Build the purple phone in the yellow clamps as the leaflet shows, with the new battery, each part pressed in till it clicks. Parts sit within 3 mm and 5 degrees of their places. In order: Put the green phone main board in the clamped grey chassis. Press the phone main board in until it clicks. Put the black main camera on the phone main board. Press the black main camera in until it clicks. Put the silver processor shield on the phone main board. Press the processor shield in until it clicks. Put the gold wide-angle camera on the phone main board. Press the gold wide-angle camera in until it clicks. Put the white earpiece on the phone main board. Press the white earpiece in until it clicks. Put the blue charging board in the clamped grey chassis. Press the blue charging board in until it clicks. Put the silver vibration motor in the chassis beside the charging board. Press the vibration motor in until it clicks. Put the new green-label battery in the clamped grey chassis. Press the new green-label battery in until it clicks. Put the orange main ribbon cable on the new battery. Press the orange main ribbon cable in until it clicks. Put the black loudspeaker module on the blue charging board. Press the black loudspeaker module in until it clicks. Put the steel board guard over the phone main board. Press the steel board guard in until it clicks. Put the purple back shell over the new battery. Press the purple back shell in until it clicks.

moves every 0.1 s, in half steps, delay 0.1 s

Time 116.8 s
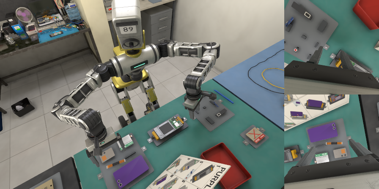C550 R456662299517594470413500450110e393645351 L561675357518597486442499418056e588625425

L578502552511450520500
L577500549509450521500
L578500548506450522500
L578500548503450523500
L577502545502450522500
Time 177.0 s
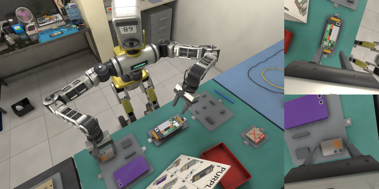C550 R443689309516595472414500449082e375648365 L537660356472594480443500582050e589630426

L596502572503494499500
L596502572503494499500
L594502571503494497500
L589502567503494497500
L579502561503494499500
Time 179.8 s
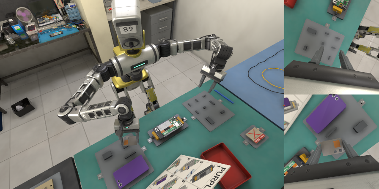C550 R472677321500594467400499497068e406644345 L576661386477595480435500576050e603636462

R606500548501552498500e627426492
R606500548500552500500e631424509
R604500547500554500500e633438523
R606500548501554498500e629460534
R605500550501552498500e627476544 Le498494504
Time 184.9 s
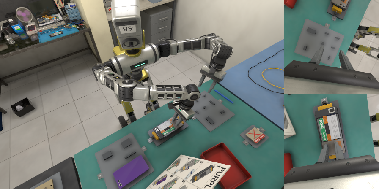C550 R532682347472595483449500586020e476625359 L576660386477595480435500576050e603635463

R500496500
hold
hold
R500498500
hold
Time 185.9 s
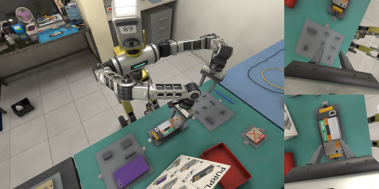C550 R531679347472595483449500586060e475623359 L576661386477595480435500576050e603635463

R440480440
R421492424499500502500
R414498415
R414500415499500502500
R414500415
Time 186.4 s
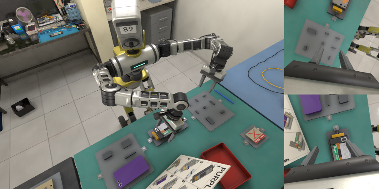C550 R512675328471594483449500586088e459620351 L576661386477595480435500576050e603635463

R412500416497500503500
R412500416
R414500415
R416502415499500502500
R422504422
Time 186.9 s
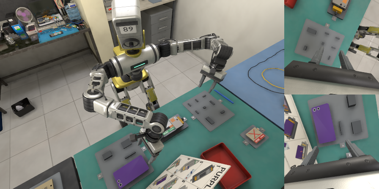C550 R488675304470593482449500586088e440621345 L576661386477595480435500576050e603635463

R440508442498500504500
R463512465
R484510482
R496508494
hold
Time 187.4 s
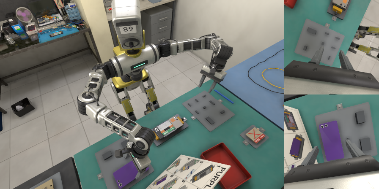C550 R476677293468593481449500586088e434624344 L576661386477595480435500576050e603635463

hold
hold
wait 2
R496510498
R493522495
R490532494
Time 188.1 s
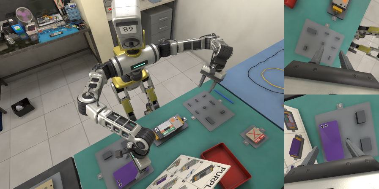C550 R476678293468593481449500586088e434624344 L576661386477595480435500576050e603635463

R490534494
R490532494
R492528494
R495518496
R496510498
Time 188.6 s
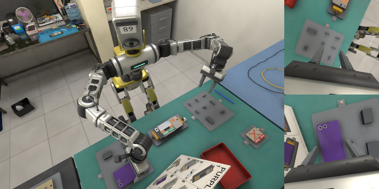C550 R473687291468593481449500586088e432628343 L576661386477595480435500576050e603635463

hold
hold
hold
R500500500500498500480
hold
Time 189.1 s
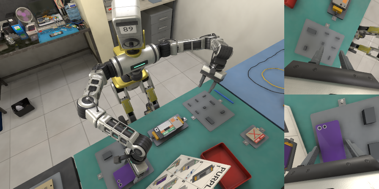C550 R472688291468593481449500586087e432629342 L576661386477595480435500576050e603635463

hold
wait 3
R500488500
R502474501500498500500
R508454508501486498500
R515444517500472500500
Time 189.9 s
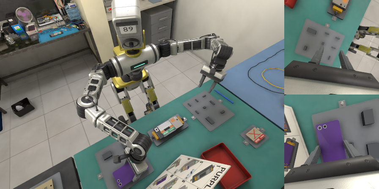C550 R473686291468593481448500585075e431628343 L576661386477595480435500576050e603635463

R523456529500456500500e476466510
R532476537500440500500
R535490541500434500500
R537496541500432500500
R536500543500430500500
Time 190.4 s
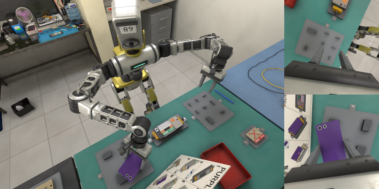C550 R480676299480593468415500553075e424621345 L576661386477595480435500576050e603635463

R535500545500430500500
R537500546501432498500
R539500547501432498500
R537502546502432501500
R536500548500432500500e486500503
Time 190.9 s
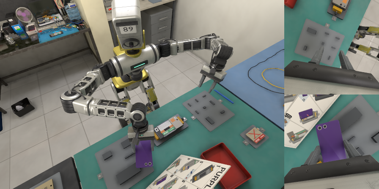C550 R490676311505593463401500488075e417622346 L576661386477595480435500576050e603635463

R536500548500432500500
R536500550500432500500
R536500550500432500500
R535500551500430500500
R535500551500430500500
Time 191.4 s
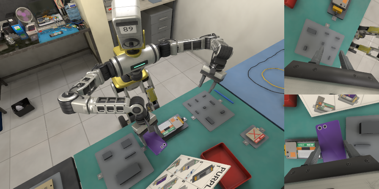C550 R500676325526593473429500430075e414623346 L576661386477595480435500576050e603635463

R535500551500432500500
R533500551500432500500
R532500552500430500500e518508494
R532500552500430500500e526508494
R530500552500432500500e531510493
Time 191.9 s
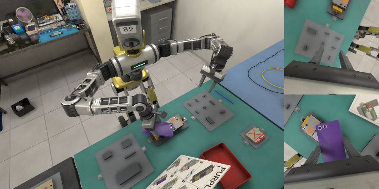C550 R510676339537593495488500401075e417627344 L576661386477595480435500576050e603635463

R529502551500434500500
R526506548500438500500
R518512536500452500500
R511518520501470498500
R505516509500486500500
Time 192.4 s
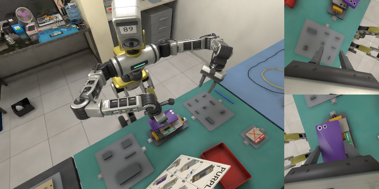C550 R517678352533593516545500411075e426630342 L576661386477595480435500576050e603635463

R501510503
R500506500
hold
hold
R500500500
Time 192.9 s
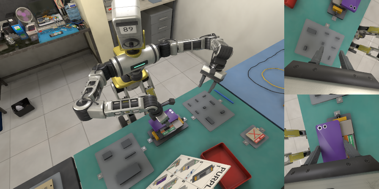C550 R518680353532593518550500414075e428632342 L576661386477595480435500576050e603635463

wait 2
R505500493
R509500484
R515500474
R521500465
R520502467
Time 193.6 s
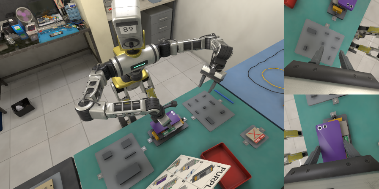C550 R520680349532593518550500414075e430632342 L576661386477595480435500576050e603635463

R515504474
R510506482
R506508492
R501510498
R500510500
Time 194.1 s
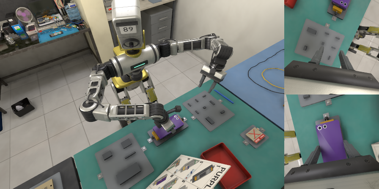C550 R523682344532593518550500414075e434634342 L576661386477595480435500576050e603635463

R500508500
R500506500
hold
hold
hold
R498500499500500500510
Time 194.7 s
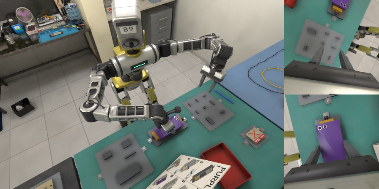C550 R523683344532593519550500413075e434635342 L576661386477595480435500576050e603635463

R500500500500500500507
R500500500
hold
R500494500
R500486500
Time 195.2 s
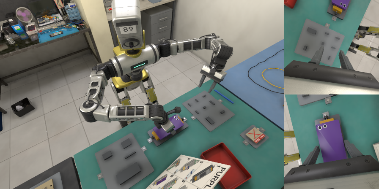C550 R523683344532593519550500413082e434635342 L576661386477595480435500576050e603635463

R500484500
hold
hold
hold
R506500502500500500464
R509502504
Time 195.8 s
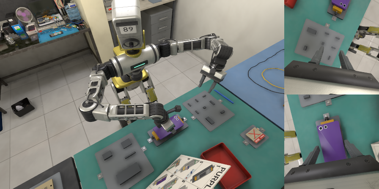C550 R523681344532593518550500413082e434634342 L576661386477595480435500576050e603635463

R507504503
R502508501
R500514500
R500524500
R500532500
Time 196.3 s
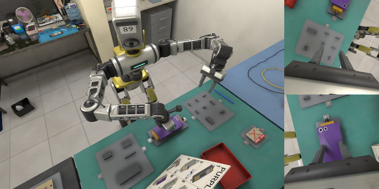C550 R525682344532593518550500413046e435634342 L576660386477595480435500576050e603635463

R500536500
R500536500
R500532500
R500516500e502496501
R500498500
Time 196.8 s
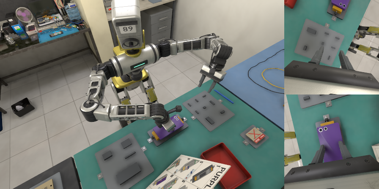C550 R525682344533593519550500413046e435635342 L576661386477595480435500576050e603635463

R500494500
hold
hold
hold
R498488499500500500535
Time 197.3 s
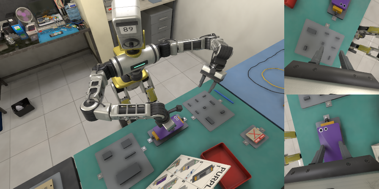C550 R525681344532593519550500413046e435633342 L576661386477595480435500576050e603635463

R494474498
R476454490
R452440480500504500500
R422444470499508502500
R400460460498508504500
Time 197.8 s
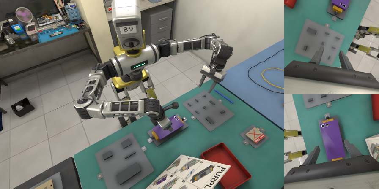C550 R519672342532593518549500413081e430629342 L576661386477595480435500576050e603635463

R390480457498508504500
R388494456498510504500
R388500456498510504500e412506524
R390502457498508504500e419508527
R396502459500508504500e430512527
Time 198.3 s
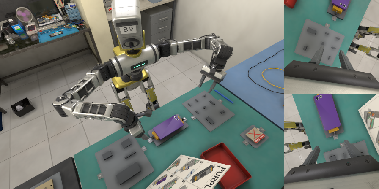C550 R486666329531594513540499408081e405629347 L576661386477595480435500576050e603635463

R408502462500508504500e444514524
R435502473e464508518
R466502488499502502500
R487500495
hold
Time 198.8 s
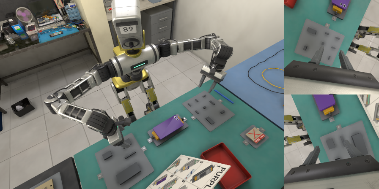C550 R468667322530595511536500407081e392632353 L576661386477595480435500576050e603635463

hold
hold
hold
hold
hold
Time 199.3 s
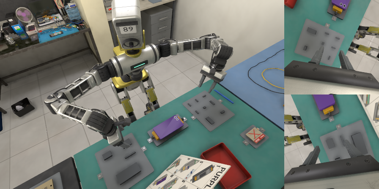C550 R468666322530595511536500407081e392632353 L576661386477595480435500576050e603635463

hold
hold
hold
hold
hold
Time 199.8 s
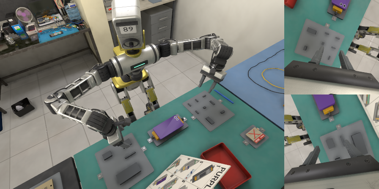C550 R468666322530595511536500407081e392632353 L576661386477595480435500576050e603635463

done
